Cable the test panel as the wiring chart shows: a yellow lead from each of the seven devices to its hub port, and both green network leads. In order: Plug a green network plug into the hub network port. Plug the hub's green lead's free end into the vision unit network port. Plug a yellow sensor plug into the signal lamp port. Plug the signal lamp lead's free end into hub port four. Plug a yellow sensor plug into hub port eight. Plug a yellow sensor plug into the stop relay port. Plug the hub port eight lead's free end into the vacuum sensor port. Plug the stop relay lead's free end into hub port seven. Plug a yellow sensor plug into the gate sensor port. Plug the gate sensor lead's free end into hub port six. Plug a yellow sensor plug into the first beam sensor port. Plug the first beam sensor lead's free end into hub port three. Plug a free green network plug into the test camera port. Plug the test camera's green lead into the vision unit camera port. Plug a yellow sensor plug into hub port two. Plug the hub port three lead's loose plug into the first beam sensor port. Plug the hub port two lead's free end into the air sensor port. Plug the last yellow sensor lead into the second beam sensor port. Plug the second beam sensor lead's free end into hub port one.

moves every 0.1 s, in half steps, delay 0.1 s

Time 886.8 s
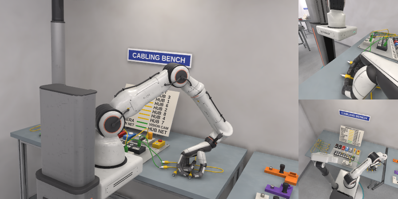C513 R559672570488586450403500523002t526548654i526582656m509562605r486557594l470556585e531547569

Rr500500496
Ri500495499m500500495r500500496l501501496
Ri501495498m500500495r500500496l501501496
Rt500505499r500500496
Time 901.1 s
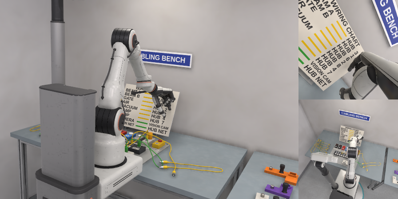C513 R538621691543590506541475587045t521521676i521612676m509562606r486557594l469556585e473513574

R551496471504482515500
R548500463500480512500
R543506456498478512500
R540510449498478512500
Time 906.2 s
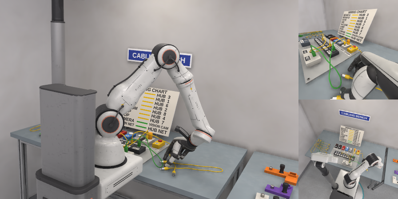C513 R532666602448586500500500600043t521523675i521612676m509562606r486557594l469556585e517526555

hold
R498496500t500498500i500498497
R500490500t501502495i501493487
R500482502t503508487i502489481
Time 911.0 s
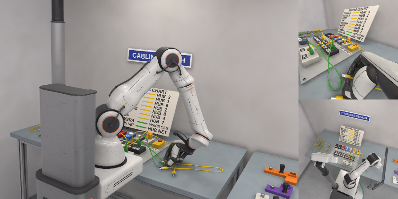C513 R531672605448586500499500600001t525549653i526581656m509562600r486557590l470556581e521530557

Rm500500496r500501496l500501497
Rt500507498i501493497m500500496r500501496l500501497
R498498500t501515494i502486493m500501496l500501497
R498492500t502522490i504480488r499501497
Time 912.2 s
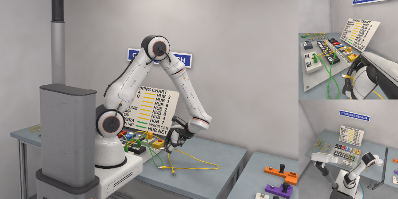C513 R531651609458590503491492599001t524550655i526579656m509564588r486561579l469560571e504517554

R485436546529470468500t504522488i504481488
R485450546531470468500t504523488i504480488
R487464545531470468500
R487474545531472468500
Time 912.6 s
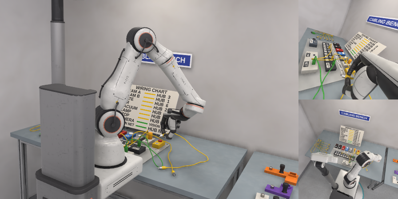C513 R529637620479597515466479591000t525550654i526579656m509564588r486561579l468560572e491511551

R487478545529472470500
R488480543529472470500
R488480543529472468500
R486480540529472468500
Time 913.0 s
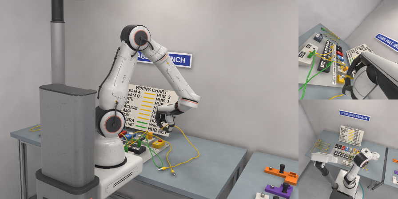C513 R528631631498595533441473576000t525550654i527579656m509564588r486561579l468560572e486509551

R488480541529472470500
R488482541529472470500
R488488541529472470500
R488492539529474470500
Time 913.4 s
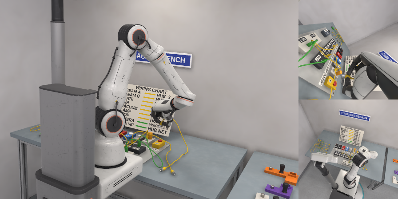C513 R526627641511584552420476555000t525550654i527579656m509564588r486561579l468560572e483509552

R491502537526476472500
R489510533524476473500
R491520531522478477500
R492530527519480479500
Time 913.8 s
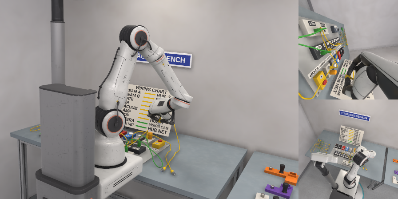C513 R524626650517570570407487535000t525550654i527579656m509564588r486561579l468560572e485510555

R493538523517484480500
R495542519514488484500
R496546512510490489500
R497548508507494493500t505523488
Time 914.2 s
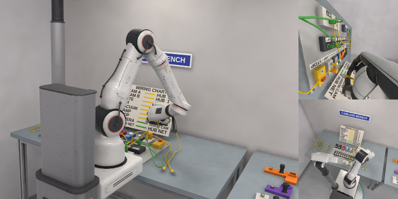C513 R522634657516558580402497522000t525550654i527579656m509564588r486561579l468560572e492514562

R498548502
R498548498
R500542498500500500500
R500534498t505521489i503482489
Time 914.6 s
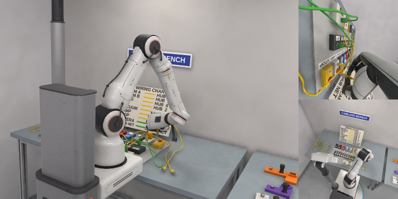C513 R522644658516555582402500519000t525550654i527579656m509564588r486561579l468560572e500519568

R498524498t502521490i503480489l501500500
R498516498t501517492i503484491m500501499r499501499l501500499
Rt500513495i502488494
Rt501512495i502489494
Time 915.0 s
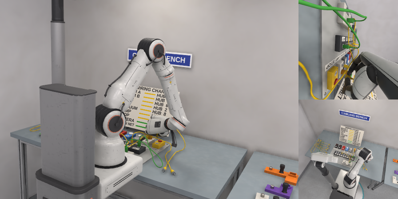C513 R522650658515554583402500519000t524550654i526579657m509564588r486561579l469560572e504522570

Ri502489495m500499501
Rl500500501
hold
hold
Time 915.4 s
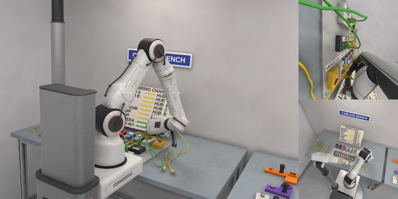C513 R522651658516555582402500519000t524550655i526579657m509564588r485562578l468560571e504522570

R499504496502500500500
R499508494504500501500r500500501l501500500
R501512494506500501500
R501512494508500501500
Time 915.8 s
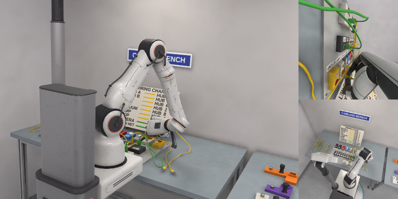C513 R522652658515554583402499519000t524550655i526579657m509564589r485562579l468560572e505523571

R499512494506500501500
R499510496
R498508498
R500508498
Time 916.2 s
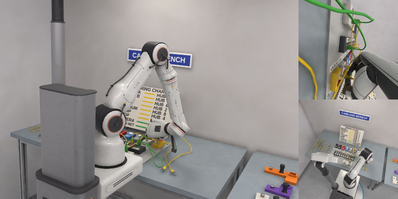C513 R522654657515550585402498519000t524550655i526579657m509564589r485561579l468560572e508526572

R500508498
R500508500
R500508500t503514494i503486493
R500510500t503517492i503484491
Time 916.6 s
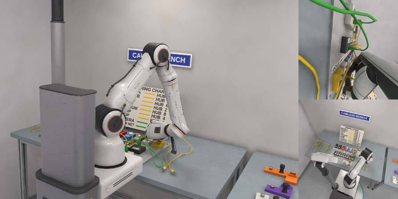C513 R522656657515550585402498519000t523550655i526579657m509564589r485561579l468560572e509527573

R500512498t504519491i504482490
R502514500t504521490i504480488
R502514500t505523488i505478486
R500512500t505524488i505477486
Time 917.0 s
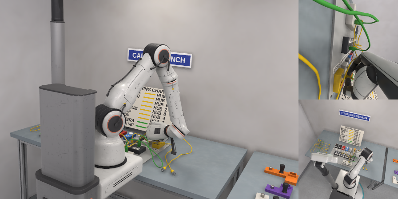C513 R522657657515550585402498518000t523551654i526579657m509564589r485561579l468560572e510528573

R500512500
R500514500
hold
hold
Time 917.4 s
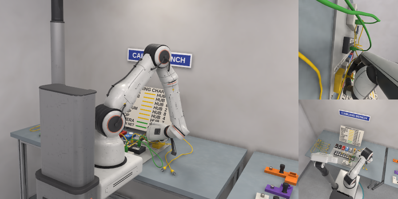C513 R522658657515550585402498518000t522551654i526579657m509564589r485561579l468560572e510528574

hold
Rt505521490i504480488m500500502r500499501l501499501
Rt504509495i502492494m500499507r500500504l501499502
Rt503496500i499507498m500499508r501495508l502496507
Rt503491502i498512500m500498512r500498507l501497511
R500504502t502489502i498512501m499499509l501498509
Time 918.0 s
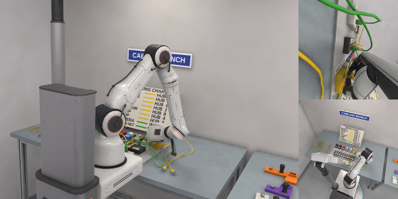C513 R522659657515551585402498519002t524550653i526583655m509563596r486558586l469556577e511528574

Rm499500507r500500503
Rt500498499i500501500r500500503l501500502
Rm500500502r500500503
R498498498r500500503
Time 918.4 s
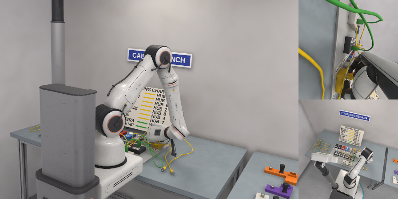C513 R522659657515551585402498519015t524541655i524593656m509562605r486558590l470555584e511529574

R498496498t500501500
R500494498r500499502
R500494498
R499494496
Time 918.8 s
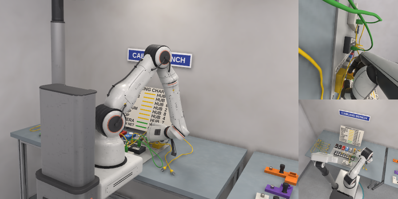C513 R522659657515551585402498519014t524542654i525592656m509561605r486557593l470555585e511529574

R497492492
R496488485
R497482479
R496470475
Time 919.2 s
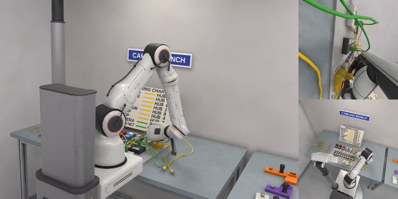C513 R522657655515550585402498519014t524542654i525592656m509561605r486557593l470555585e510527573

R494454473
R495438477
R495424481
R496428487
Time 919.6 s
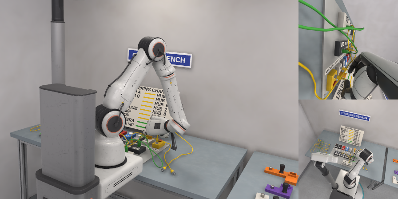C513 R521646650515550585402498519014t524542654i525592656m509561605r486557593l470555585e504520566

R497446492
R501468496
hold
hold
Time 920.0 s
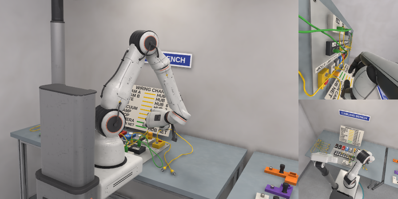C513 R521636648515551585402498519014t524542654i525592656m509561605r486557593l470555585e495514559

hold
hold
R501498494498498500500t500501500i500499500
R502500488492498499500t500503499i500497499m500500497r500500498l500500498
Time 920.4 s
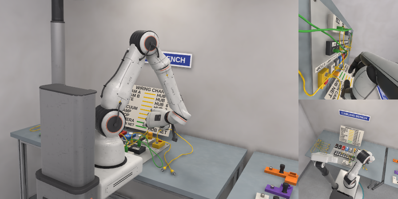C513 R521636648515551585402498519014t524542654i525592656m509561605r486557593l470555585e495514560

R505502481484496500500t500501500i500499500m500501500r500500501l501500500
R506504473478494499500t500502499i500497499m500500499r500500499l500500499
R511506463470492498500t500499501i500500501m500500502r500500501l500500501
R512508457464492497500r500500501
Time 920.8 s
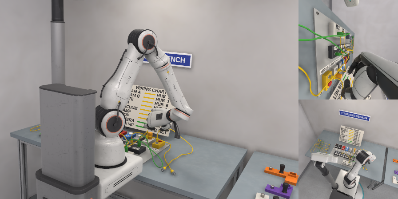C513 R522637643512561578401501515011t525544654i525590656m509562604r486557593l470555584e493513558

R515510454460492498500
R513510451456490498500
R515510450454490495500
R516512448454490495500
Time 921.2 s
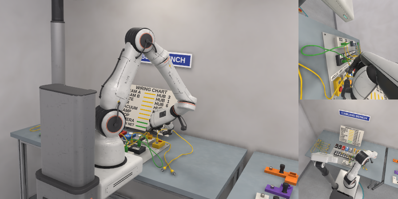C513 R525641632509581558400506507012t524543655i525591657m509561605r486557594l469555585e490512557

R516512446452488497500
R516514444450488497500
R519514442448488496500
R517516440448488496500
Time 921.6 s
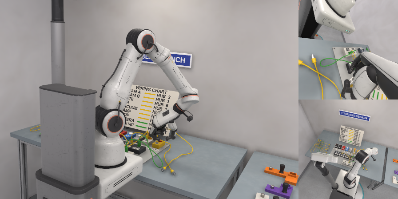C513 R528645618507596528400508495012t524543655i525591657m509561605r486557594l469555585e492513560

R520516436446488494500
R520518434444486494500
R520518434442486496500
R518520434442486496500
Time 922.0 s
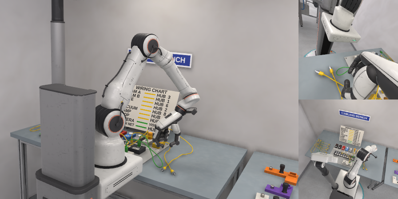C513 R533648602509599490402507483012t524543655i525591657m509561605r486557594l469555585e497517567

R517524440448488494500
R514530445456490496500
R511536455468492497500
R507540467478494497500
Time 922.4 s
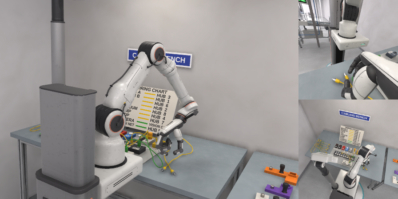C513 R537654588513589457404501473012t524543655i525591657m509561605r486557594l469555585e504526578

R503538476488496498500
R500534486
R499524492
R499516494
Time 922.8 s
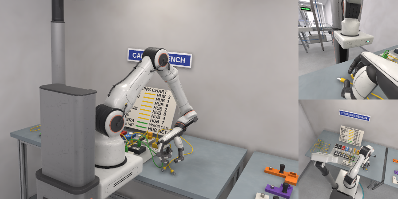C513 R538662584514586450404499471012t524543655i525591657m509561605r486557594l469555585e509532582

hold
hold
hold
R501506492
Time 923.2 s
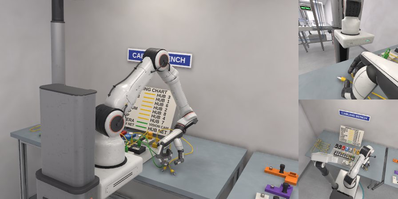C513 R538663583514586451404500471012t524543655i525591657m509561605r486557594l469555585e509533583

R504516484
R505524479
R505528477500500498500
R503528482
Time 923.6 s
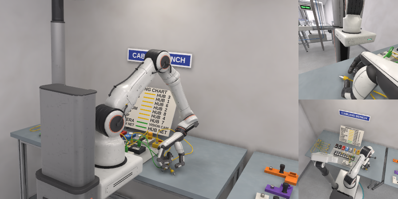C513 R539667580514586451404500471012t524543655i525591657m509561605r486557594l469555585e511534583

R501524490
R501516496
R500514498
hold
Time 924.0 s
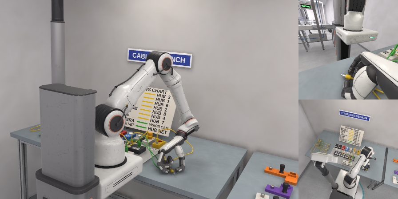C513 R539671578514586451404499471012t524543655i525591657m509561605r486557594l469555585e513536583

hold
Rm500501501
hold
R500512498499500494500
R501510496507500497500m501500502
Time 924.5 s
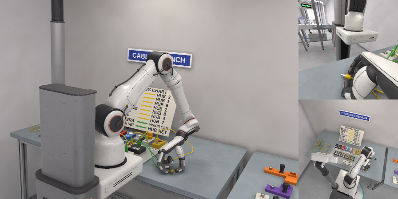C513 R539671578513587452404498471012t525543655i525591657m508562605r486557594l469555585e514537583

R499510496514502500500
R499510496510502498500
hold
hold
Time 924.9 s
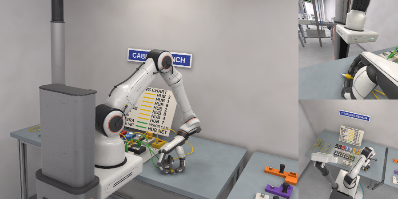C513 R539672579512590459404499471012t525543654i525590656m509562606r486557594l469555585e513534580

Rt499500500
R500510498500500498500
R500508498502500498500i499501500m499501501
R498508498504500499500t498500501
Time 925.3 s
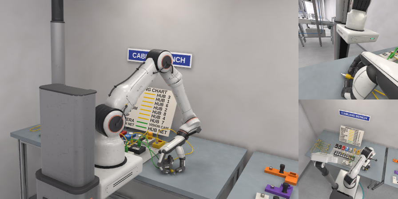C513 R539672579512591460404499471012t525543654i525590656m509562606r486557594l469555585e513534580

hold
hold
Rt498499502
Rt499502501i500498501m500500499
Rt499504501i500496501
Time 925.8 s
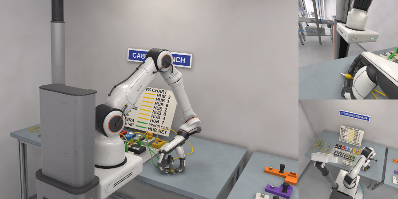C513 R539672579512592462404500471012t525543654i525590656m508562606r486557594l469555585e513533579

hold
Ri500496501
Rt499502501i500496501
Rt499502500i500496500
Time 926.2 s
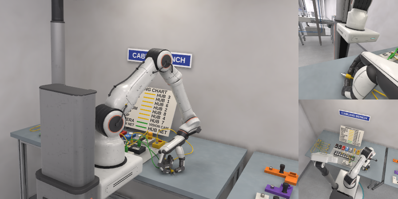C513 R539672579512591461404500471006t525547654i525587656m509562605r486557594l469555585e513533579

Rt499503500i501495500
Rt499503500
Rt499499501i500501501
Rt499501500i500499500r500500499l501500499
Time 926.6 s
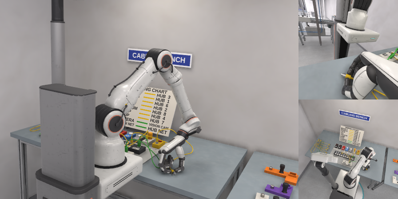C513 R539672579512591461404500471002t526549654i526582656m509562605r486557594l469555585e513533579

Rt499503499i500496499m500500496r500500496l501501497
Rt499505498i500494498l501501496
Rm500500495r500500496l501501496
Rt500506499i501495498m500500496r500500496l501501496
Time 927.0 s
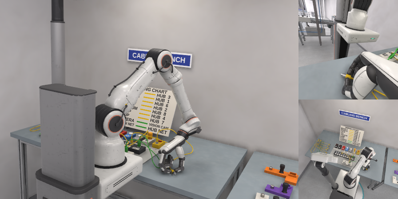C513 R539672579512592461404500471001t525549654i526581656m509562602r486557591l470556582e513533579

Rm500500496r500500496
Rm500500496r500501496l500501497
Rm501500496r500501496l500500497
Rm501500496r500501496l500501497
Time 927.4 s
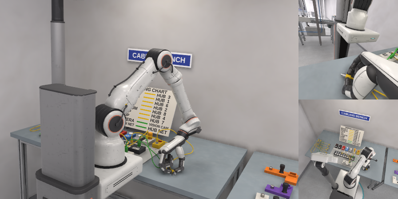C513 R539672579512591461404500471001t526550654i526581656m509563597r486557586l470557578e513533579

Rm500500496r499501496l500501497
Rm500500496l500501497
Rm500500496r499502498l500501498
hold
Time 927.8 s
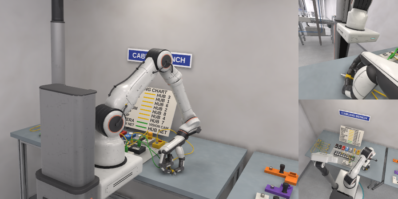C513 R539672579512591461404500471001t526550654i526581656m509563592r486558581l469559574e513533579

Rt500507498i501493497m500501499r500502499
R498504498t500514494i502487493m500500501r500501501l501499501
R498500498t502522490i504480489
R498488500t502522489i504479488r500501500
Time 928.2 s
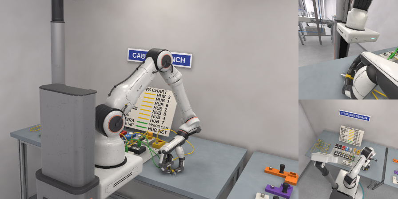C513 R539672579512591461404501471001t525550654i526581656m509563590r486560580l469559573e513533579

R498472500m500501499r500501499l500501499
R493452505504502503500t502518491i504482490m500501498r500501498
R488440512507502505500t501514494i501486493m500501497r499501497l500501498
R478434525515504510500t502515493i503485492
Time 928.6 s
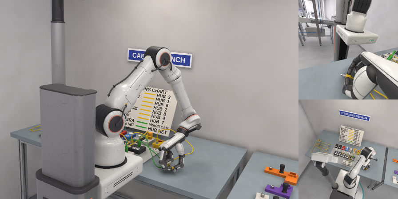C513 R539666579511592462404500471000t525551654i526580656m509564590r486561580l469559573e510530577

R466430539520504517500t503518491i504483490r500501499
R453434556529506522500t503520490i504481489m500500501
R443442568535510525500t503522488i500479487
R440446576540512528500l500500501
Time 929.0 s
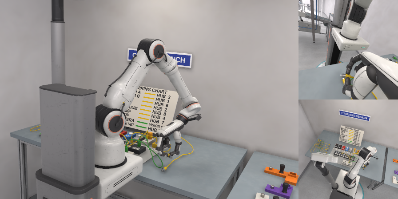C513 R531652589501597477404495473000t524551654i531580656m509564588r486562579l469560571e502521571

R438450580544512529500r499500500
R437456584546514529500t504522488
R439460588547514527500
R440466590549516525500
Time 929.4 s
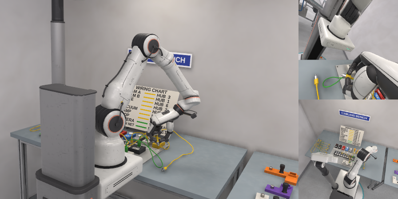C513 R517641608482598509404484478000t524551654i526580656m509564589r485562579l468560572e497517566

R442470593551520524500
R446478591551524524500
R450482590551524522500
R455486586550526517500
